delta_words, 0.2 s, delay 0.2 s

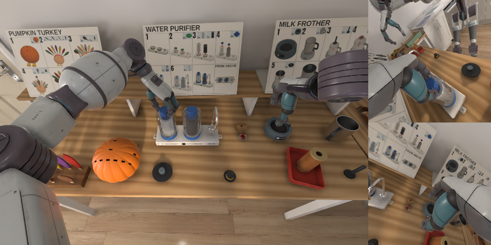R 304 430 380, 0 100 0, 21 0 98, 75, tips 21 11 153, 30 106 155, 5 106 154. L -109 526 487, 1 100 2, -89 1 46, 36, tips 27 -31 153, 30 -88 155, 5 -85 155. Camera 741, -3 79 62, 100 4 0

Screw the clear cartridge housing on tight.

R right 0 open 1t500500500i500500500m500500500 L near 1 cw 1 close 13t499500500i500499500m500499500
